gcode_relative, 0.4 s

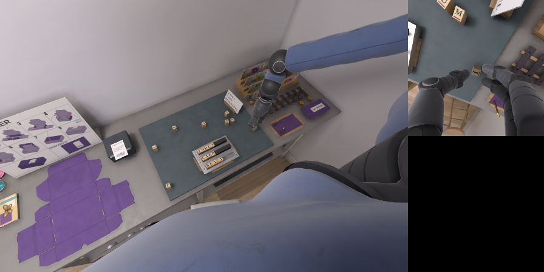R 543 -459 79, 0 0 -100, 54 -84 0, 24, tips 0 -24 177, 15 22 178, -15 22 178. Head -19 60. Camera 118 -31 898, 46 -16 -87, -33 -95 0

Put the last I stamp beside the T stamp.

G91 G1 X-0.5 Y0.3 Z-24.2 A0.0 B0.0 C0.0 S11.7
M100 (thumb) 0.0 7.3 -0.1
M100 (index) 0.0 -4.9 0.1
M100 (middle) 0.0 -7.9 -0.4
